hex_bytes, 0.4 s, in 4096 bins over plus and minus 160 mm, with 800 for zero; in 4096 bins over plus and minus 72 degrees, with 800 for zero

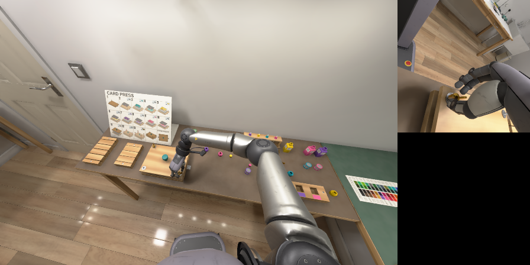R -94 617 281, 0 100 0, -60 0 -80, 19, tips 14 23 104, 20 55 105, 5 55 105, -8 34 55. Base. Head -5 49. Camera 1494, 0 75 66, 100 0 0

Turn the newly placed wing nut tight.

7EE7DC7B2807808282C027F87F4801800800800800800800800800800800800800800800
